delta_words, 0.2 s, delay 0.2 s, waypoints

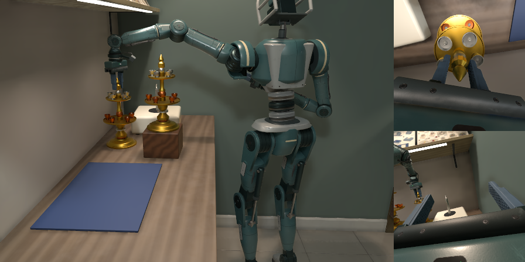R 250 272 1887, -91 -38 16, 18 -1 98, 110. L -375 286 1549, 0 100 0, -43 0 -90, 37. Base. Camera 577, 0 31 95, 100 0 0

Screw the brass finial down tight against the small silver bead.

R right 0 L right 0 tipaway 0 close 21 B500500500
